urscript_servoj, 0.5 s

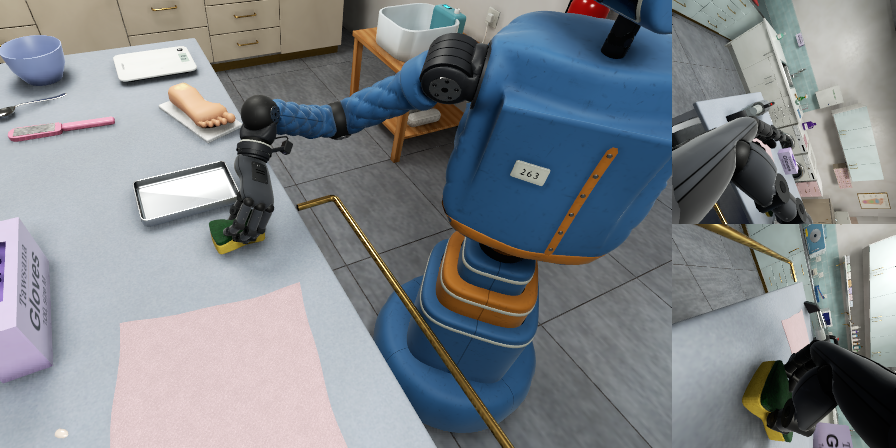R joints -13 43 49 117 74 -73 -68, 414 -551 908, 46 -36 -81, 68 74 5, 37, tips 15 15 124, 25 69 125, 6 67 125, -14 59 121. L joints 70 28 -21 108 88 -64 107, 521 55 1278, -21 -97 16, -88 25 39, 96, tips 17 13 122, 29 -106 124, 6 -107 125, -18 -107 121. Torso joints 299. Camera 895 -223 1514, -67 -19 -72, -33 94 5
servoj([-0.2306, 0.7590, 0.8501, 2.0347, 1.2841, -1.2746, -1.1914]) # right
rq_move(157) # right
set_thumb([0.015, 0.015, 0.124]) # right
set_index([0.025, 0.069, 0.125]) # right
set_middle([0.006, 0.067, 0.125]) # right
set_ring([-0.014, 0.059, 0.121]) # right
servoj([1.2209, 0.4870, -0.3695, 1.8918, 1.5285, -1.1193, 1.8600]) # left
rq_move(0) # left
set_thumb([0.017, 0.013, 0.122]) # left
set_index([0.029, -0.106, 0.124]) # left
set_middle([0.006, -0.107, 0.125]) # left
set_ring([-0.018, -0.107, 0.121]) # left
set_torso([0.299])

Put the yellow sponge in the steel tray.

servoj([-0.3195, 0.6970, 0.9873, 2.1789, 1.3303, -1.3501, -1.1505]) # right
rq_move(198) # right
set_thumb([0.017, 0.023, 0.123]) # right
set_index([0.025, 0.064, 0.124]) # right
set_middle([0.006, 0.064, 0.124]) # right
servoj([1.2211, 0.4863, -0.3702, 1.8904, 1.5279, -1.1192, 1.8598]) # left
